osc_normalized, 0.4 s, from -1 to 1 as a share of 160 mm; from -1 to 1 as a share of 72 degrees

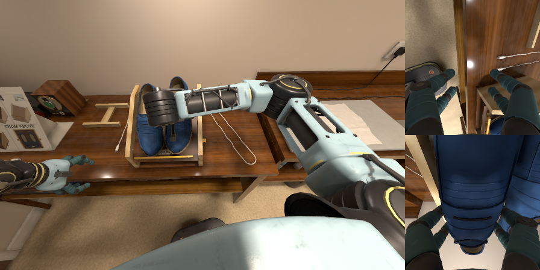R 514 -39 234, 69 -18 -70, 26 97 0, 78, tips 19 -49 131, 19 45 131, -19 42 131, -19 -46 131. L 414 330 129, 35 -11 -93, 90 -24 37, 60, tips 18 38 131, 19 -38 131, -19 -38 131, -19 38 131. Base. Camera 125 -20 590, 58 -18 -80, -29 -96 0

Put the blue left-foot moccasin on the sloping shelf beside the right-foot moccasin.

[0.038, -0.020, -0.147, -0.004, -0.010, 0.009, -0.13, 0.000, 0.000, 0.000, 0.000, 0.000, 0.000, 0.000, 0.000, 0.000, 0.000, 0.000, 0.000, 0.000, 0.000, 0.000, 0.000, 0.000, 0.000, -0.06, 0.000, 0.000, 0.000, 0.000, 0.000, 0.000, 0.000, 0.000, 0.000, 0.000, 0.000, 0.000, 0.000, 0.000, 0.000]
